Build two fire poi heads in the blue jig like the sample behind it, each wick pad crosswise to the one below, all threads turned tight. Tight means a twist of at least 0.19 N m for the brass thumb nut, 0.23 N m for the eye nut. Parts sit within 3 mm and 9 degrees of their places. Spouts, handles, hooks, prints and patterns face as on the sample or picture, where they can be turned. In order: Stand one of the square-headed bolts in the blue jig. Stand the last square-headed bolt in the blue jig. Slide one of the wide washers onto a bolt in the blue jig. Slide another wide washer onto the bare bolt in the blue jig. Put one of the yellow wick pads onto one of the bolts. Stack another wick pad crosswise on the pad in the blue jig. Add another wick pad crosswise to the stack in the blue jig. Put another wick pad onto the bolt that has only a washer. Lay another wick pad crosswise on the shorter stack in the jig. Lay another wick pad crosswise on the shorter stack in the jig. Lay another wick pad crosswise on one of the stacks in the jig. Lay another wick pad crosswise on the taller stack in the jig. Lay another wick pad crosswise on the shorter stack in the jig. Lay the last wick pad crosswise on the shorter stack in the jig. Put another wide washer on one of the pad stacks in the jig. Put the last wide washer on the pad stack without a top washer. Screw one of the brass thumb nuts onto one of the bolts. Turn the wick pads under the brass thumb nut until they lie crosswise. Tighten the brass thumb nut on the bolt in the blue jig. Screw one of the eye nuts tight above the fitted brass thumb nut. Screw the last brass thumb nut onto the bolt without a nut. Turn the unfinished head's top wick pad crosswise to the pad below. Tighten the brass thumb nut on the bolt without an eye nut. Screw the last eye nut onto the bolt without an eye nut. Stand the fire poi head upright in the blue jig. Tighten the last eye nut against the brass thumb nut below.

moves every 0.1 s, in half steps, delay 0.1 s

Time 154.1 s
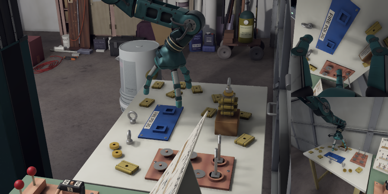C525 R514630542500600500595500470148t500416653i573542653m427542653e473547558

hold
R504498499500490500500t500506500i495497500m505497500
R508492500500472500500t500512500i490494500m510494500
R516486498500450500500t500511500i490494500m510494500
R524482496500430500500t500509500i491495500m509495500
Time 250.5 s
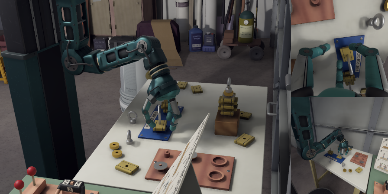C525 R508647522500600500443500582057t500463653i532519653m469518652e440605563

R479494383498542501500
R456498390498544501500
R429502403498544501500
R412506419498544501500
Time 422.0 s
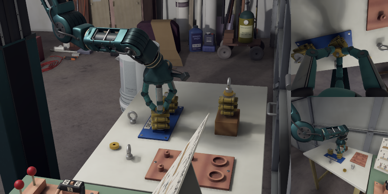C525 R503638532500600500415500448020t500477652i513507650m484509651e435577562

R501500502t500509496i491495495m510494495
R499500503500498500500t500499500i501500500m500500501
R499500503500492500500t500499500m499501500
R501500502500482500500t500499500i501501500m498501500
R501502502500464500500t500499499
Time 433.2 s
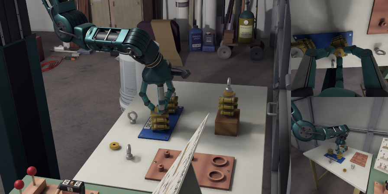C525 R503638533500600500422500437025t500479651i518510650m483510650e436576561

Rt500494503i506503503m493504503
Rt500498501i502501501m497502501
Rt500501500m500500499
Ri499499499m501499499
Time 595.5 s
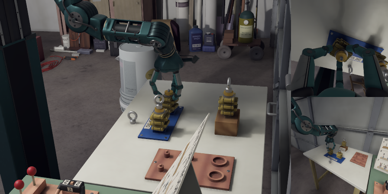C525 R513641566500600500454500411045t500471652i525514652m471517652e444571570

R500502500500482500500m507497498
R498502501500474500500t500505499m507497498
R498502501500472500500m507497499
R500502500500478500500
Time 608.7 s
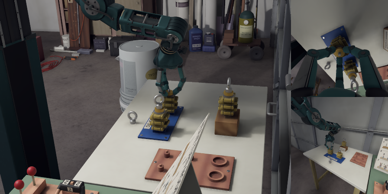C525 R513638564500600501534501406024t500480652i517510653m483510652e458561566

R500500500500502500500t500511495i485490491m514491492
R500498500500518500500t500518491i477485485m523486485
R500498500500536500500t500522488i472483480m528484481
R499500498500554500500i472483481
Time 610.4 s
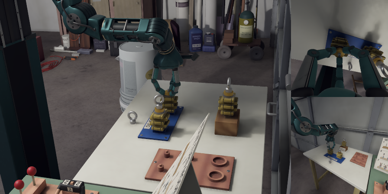C525 R513638564500600500450500414021t500481651i515509651m482510652e442572570

R500498500500544500500
R498498501500558500500
R499498503500562500500
R501498502499554498500
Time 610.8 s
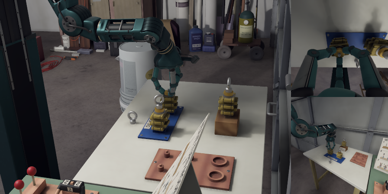C525 R513638564499600501424500435021t500482651i515509651m482510652e438574572

R501498502499536498500
R500498500500518500500t500528483i465480471m538478468
R500498500500506500500
hold
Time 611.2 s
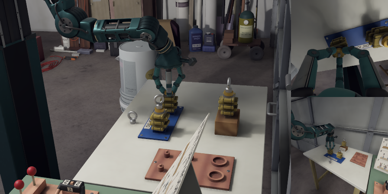C525 R513638564500600501412500453021t500482651i515508651m482511652e434576575

Rt500528484i466481472
R499498503500510500500
R499498503500524500500
R498498501500540500500
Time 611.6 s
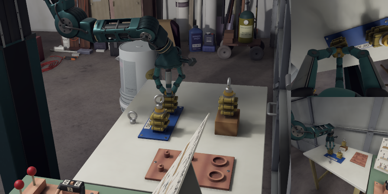C525 R513638564500600501410500457021t500482651i515508651m482511652e434576575

R500498500500554500500
R501498502500558500500
R501498502500550500500i466482472m539477467
R501498502499534498500i466482473m539477467
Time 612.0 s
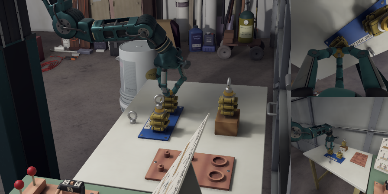C525 R513638564500600501400500490021t500482651i514508651m481511652e431577577

R501498502499518498500i466482473m539477467
Ri466483473m539477467
Rt499527484i466483474m539476467
Rt499527484i466483474m540476467
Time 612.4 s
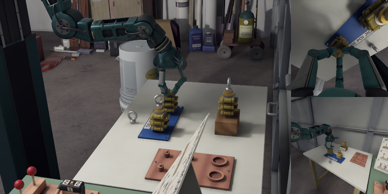C525 R513638564500600501400500500021t500482651i514508651m481511652e430578578

Rt499527484i466483474m540476467
Rt499527484i466484474
Rt500514493i481491489m523486487
Rt500499500i499500500m501500500
Ri501500500m499500500
Rt500499500i501501500
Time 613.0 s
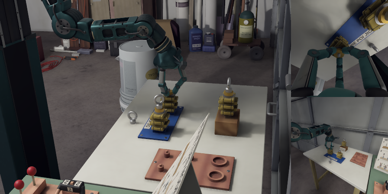C525 R513638564500600501400500501022t500481651i514508651m480512653e430578578

R498500501499500503500t500499499i502501499m500500499
R498500501501498502500t500498499m499500499
R500500500500494500500t500497499i503502499m498501499
R499500498500488500500t500497500i502501500
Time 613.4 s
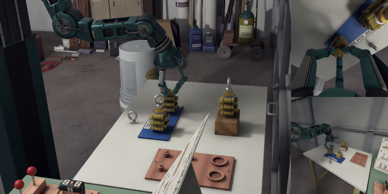C525 R513638564500600501400500500027t500479651i517510651m478513653e431578578

R497502499500464500500t500499500
R498500501500428500500
R500500500500404500500
R502500499500394500500
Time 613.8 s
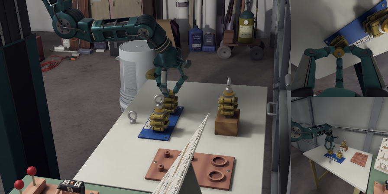C525 R512638565499600500407499464032t500477651i519511651m476514652e434576575

R502500499502390499500
R504498498502390499500
R502498499502390499500
R500500500500390500500
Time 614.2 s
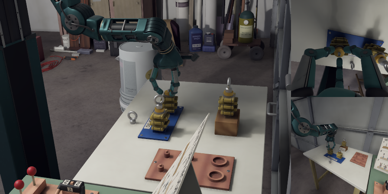C525 R513638564500600500451500413032t500477651i519511651m476514652e442572570

R500500500500390500500t500499501i502501501m501500500
R502498499500390500500
R500498500502398499500
R501498502502416499500t500499500i502501500
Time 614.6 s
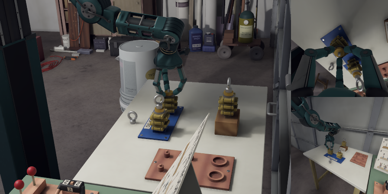C525 R513638564500600500529500404033t500476651i520511652m477513652e457562567

R499500503500440500500t500499500i502501500
R500498500499470498500
Rt500499501i501501501
hold
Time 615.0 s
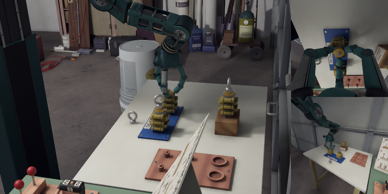C525 R513638564501600501568500427035t500475652i522513652m477513652e465554567

hold
hold
Rt500502500i498499500m502499500
Rt500505500i495497500m504498500
Rt500505500
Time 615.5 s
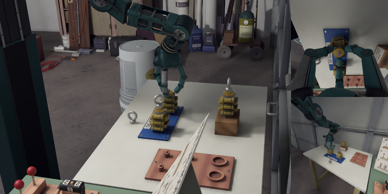C525 R513638564501600501568500427035t500475652i522513653m477513652e465555567

Rt500505500i495497500m504498500
Rt500505500i495497500m504498500
Rt500500499i499499500m502499500
Rt500504498i494497497m505497498
Rt500509496i489494494m510494495
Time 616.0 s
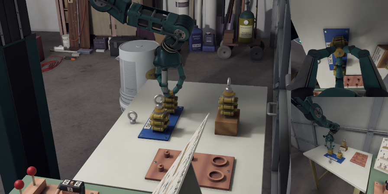C525 R513637564501600501568500427026t500479653i518510654m481511653e465555567

Rt500512495i485492492m514492493
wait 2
Rt500514493i483490490m516490491
R500500500500502500500t500524487i472483480m528484481
R501500502498512501500t500531481i464479470m536479471
R501500502498526501500i464479470
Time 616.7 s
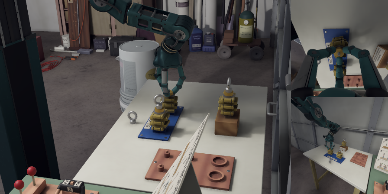C525 R513638564501600500567500426022t500480652i516509652m483510652e465555567

R501500502498540501500t500529483i467481474m533481475
R500500500500546500500t500524487i474484481m526484482
R500500500500542500500t500526485i472483479m528483479
R501500502500536500500t500530482i469481475m531481476
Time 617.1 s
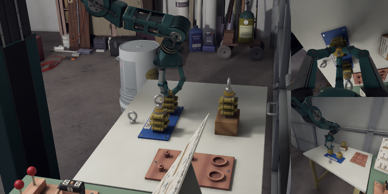C525 R513638564500600499544499410022t500479652i515509651m484509651e461558567

R501500502500522500500t500533480i466480472m534480473
Ri466480472m533480473
Ri467480472m533480473
Ri467479472m533480473
R501500502500506500500i467479472m532479473
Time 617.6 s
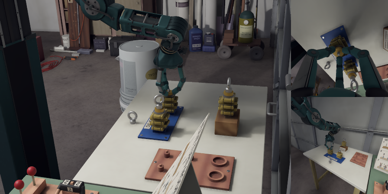C525 R513638564500600499534499406021t500479652i515508651m484509651e458561567

R501500502500514500500i467479473m532479474
R501500502500526500500i467479473m532479474
R501500502500538500500i467479473m532479474
R501500502500546500500i467479473m532479474
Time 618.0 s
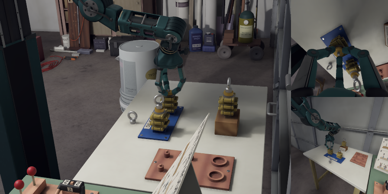C525 R513638564499600500519500402021t500479652i515508651m484509651e456563567

R501500502500544500500i468479473m532479474
R501500502500536500500i468478473m532479474
R503500501499522498500i467478472m532478473
Rt500529481i463476469m530479475
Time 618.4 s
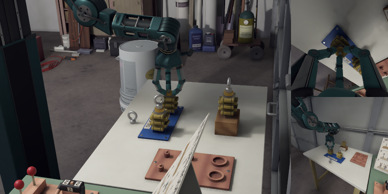C525 R513637564500600500496500400015t500487649i515509651m486508650e451566568

Rt500523485i465480471m532482474
hold
hold
Rt500512492i476486483m521488485
R500506500t500489501i501501497m497502498
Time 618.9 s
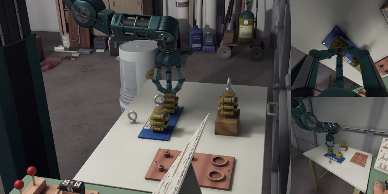C525 R513637564500600500495500400015t500487649i515509651m486508650e451567568

Rt500474503i521512501m479512502
Rt500470504i525514502m475515503
R500504500t500470503m477513503
Rt500478501i509505501m490506501
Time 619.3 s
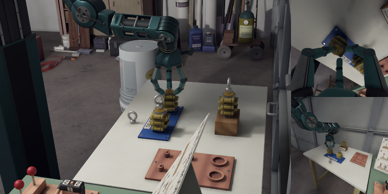C525 R513637564500600500494500400050t500467651i529517652m471517652e451567568

Rt500492500m498501500
Rt500504500
Rt500508500
hold
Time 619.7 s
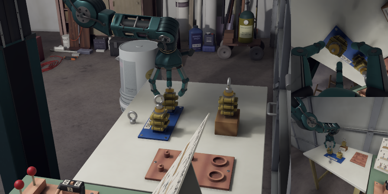C525 R513637564500600500495500400075t500452652i538522653m461522653e451567568

hold
hold
R500500500500496500500
R497500499502494499500
